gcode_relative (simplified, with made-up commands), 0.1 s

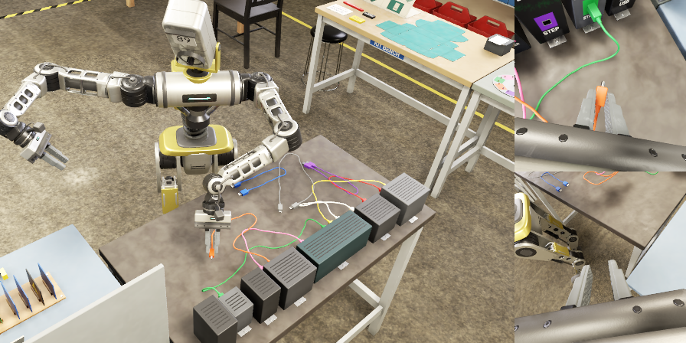R 277 -457 229, 12 69 -71, 99 -17 0, 26. L 568 -3 83, 50 -7 -86, -14 -99 0, 15. Base. Camera 1581 -135 1289, -74 18 -65, 18 98 8

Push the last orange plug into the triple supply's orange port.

T2 G91 G1 X-10.5 Y24.9 Z4.3 A0.2 B0.4 C1.8 S0.0
